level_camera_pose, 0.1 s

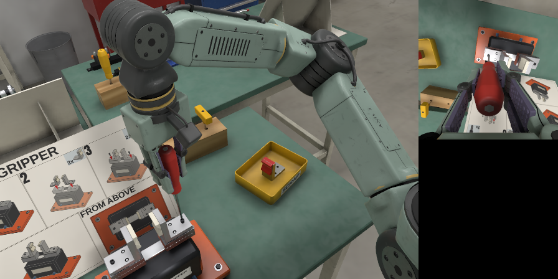R -96 399 363, 1 100 0, -73 0 -68, 27. Base. Camera 697, -5 67 74, 100 8 0
R476600341501600500427500432027 B500500500

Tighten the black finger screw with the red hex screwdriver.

R476600341501600500466500406019
